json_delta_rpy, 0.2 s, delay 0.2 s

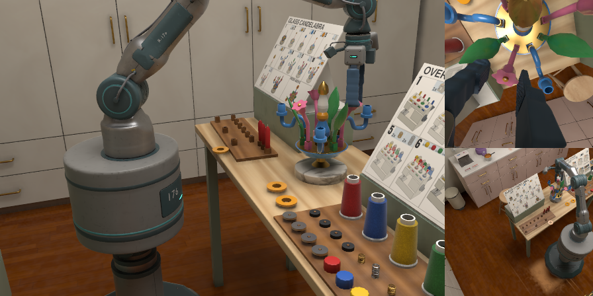R 664 149 989, 3 -2 -100, 8 100 -2, 48. Base. Camera 735 -1112 1330, -32 88 -36, 94 33 -5

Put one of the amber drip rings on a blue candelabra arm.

{"arm": {"position": {"x": 0.4, "y": 1.9, "z": 8.8}, "grip": 0.51}}
